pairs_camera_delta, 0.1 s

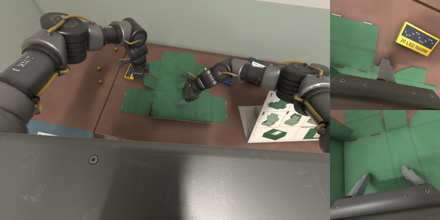R 79 -77 830, -55 29 78, 10 -91 41, 90. L -121 -164 833, -2 41 91, 11 -91 41, 0. Base. Camera 743, 0 -41 -91

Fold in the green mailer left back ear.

R: position x=-1 y=+9 z=+15 rotation rx=+0.1 ry=+0.5 rz=-0.6 grip=+1 | L: position x=+39 y=-3 z=-11 rotation rx=-0.4 ry=+0.9 rz=-0.2 | base forward=+0 left=+0 turn_left=+0.0
